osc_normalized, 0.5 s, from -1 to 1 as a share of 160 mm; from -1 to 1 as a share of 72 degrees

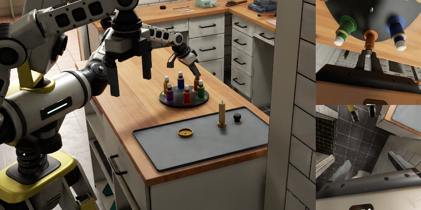R 404 5 432, 0 0 -100, 0 100 0, 110. L 56 836 97, 24 44 -87, -88 48 0, 17. Base. Camera 1071 -747 848, -56 71 -43, 80 60 -5

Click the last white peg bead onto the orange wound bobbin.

[0.000, 0.000, 0.000, 0.000, 0.000, 0.000, -1.00, 0.000, 0.002, 0.012, -0.024, 0.015, 0.000, 0.42, 0.000, 0.000, 0.000]
